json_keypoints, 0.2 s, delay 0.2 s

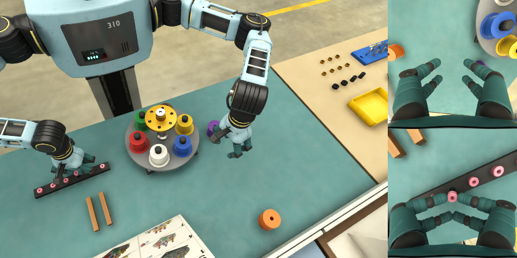R 335 -221 26, 0 0 -100, -42 -91 0, 13, tips 19 -14 109, 19 15 109, -19 7 108, -19 -7 108. L 521 227 179, 0 0 -100, -98 -18 0, 40, tips 19 28 131, 19 -29 131, -19 -28 131, -19 28 131. Base. Camera 751 -51 783, -45 29 -84, 44 89 7
{"right": {"points": [334.6, -220.1, 146.2, 341.4, -205.7, 26.1, 327.8, -235.6, 26.3], "thumb": [18.6, -14.4, 108.5], "index": [18.6, 14.6, 108.5], "middle": [-18.6, 7.0, 108.1], "ring": [-18.6, -7.1, 108.2]}, "left": {"points": [521.9, 227.8, 299.2, 491.9, 222.0, 179.4, 551.0, 232.6, 179.1], "thumb": [18.6, 27.7, 130.8], "index": [18.6, -28.6, 130.9], "middle": [-18.6, -27.7, 130.9], "ring": [-18.6, 27.7, 130.7]}, "base": [0.0, 0.0, 0.000]}

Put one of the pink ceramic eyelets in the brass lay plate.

{"right": {"points": [337.6, -212.6, 155.8, 342.5, -198.7, 35.7, 332.2, -227.7, 35.9], "thumb": [18.6, -13.9, 108.5], "index": [18.6, 13.7, 108.2], "middle": [-18.6, 6.5, 108.1], "ring": [-18.6, -6.6, 108.2]}, "left": {"points": [522.0, 227.6, 299.1, 492.0, 221.8, 179.3, 551.0, 232.3, 179.0], "index": [18.6, -28.3, 130.9], "middle": [-18.6, -28.4, 130.7], "ring": [-18.6, 28.1, 130.8]}, "base": [-0.1, 0.0, 0.000]}
